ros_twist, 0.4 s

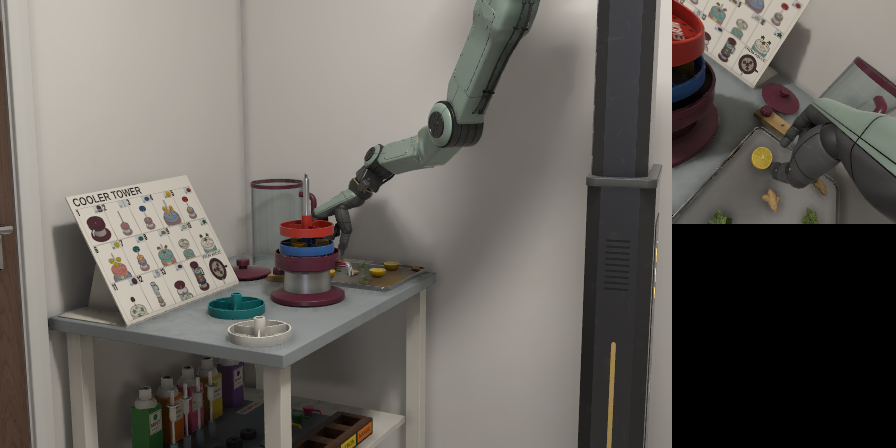R 609 -326 69, 1 11 -99, 100 0 1, 17, tips 19 31 148, 20 82 150, 8 52 89, -14 49 80. Camera -238 1842 548, 35 -92 -17, -93 -36 -1

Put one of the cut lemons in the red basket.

twist: {linear: {x: -0.002, y: 0.037, z: -0.041}, angular: {x: 0.00, y: 0.00, z: 0.00}}
gripper: {position: 0.032}
thumb: {thumb_x: 0.000, thumb_y: -0.021, thumb_z: 0.000}
index: {index_x: -0.001, index_y: 0.023, index_z: 0.000}
middle: {middle_x: 0.000, middle_y: 0.000, middle_z: 0.000}
ring: {ring_x: 0.000, ring_y: 0.000, ring_z: 0.000}
